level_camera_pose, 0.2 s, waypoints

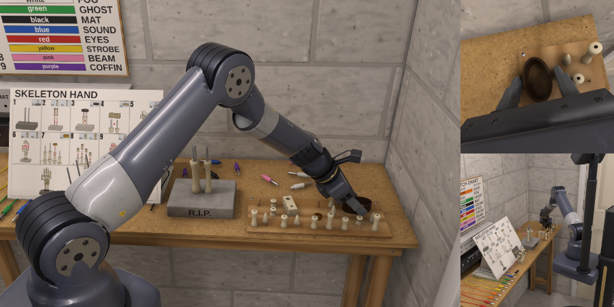R 316 647 864, 67 74 6, 9 0 -100, 57. Base. Camera 674, 0 50 87, 100 1 0
R579662466567574506509500400057 B500500500

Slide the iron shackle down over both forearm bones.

hold
